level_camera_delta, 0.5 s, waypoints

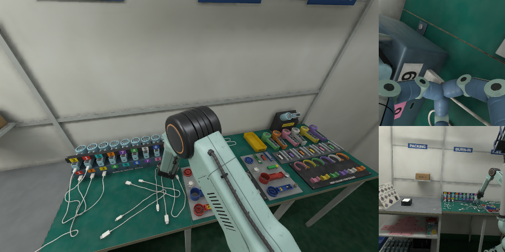R -119 700 567, -11 72 69, 8 69 -72, 0, tips 0 -6 132, 8 4 134, -8 4 133. Base. Camera 731, 0 59 81, 100 0 0

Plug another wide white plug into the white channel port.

R500499499512500502516t500489501i507504499m493504499 B500500500
